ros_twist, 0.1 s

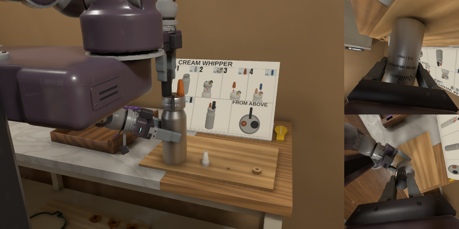R 385 -131 282, 1 0 -100, 96 -27 0, 29. L 390 -147 108, 47 -82 -33, 86 50 0, 76. Base. Camera -362 -435 447, 88 34 -33, 35 -94 -2

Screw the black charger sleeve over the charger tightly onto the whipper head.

right_twist: {linear: {x: 0.007, y: 0.000, z: -0.001}, angular: {x: -0.01, y: -0.03, z: -1.83}}
right_gripper: {position: 0.018}
left_twist: {linear: {x: 0.000, y: 0.000, z: 0.000}, angular: {x: 0.00, y: 0.00, z: 0.00}}
left_gripper: {position: 0.066}
cmd_vel: {linear: {x: 0.000, y: 0.000}, angular: {z: 0.00}}
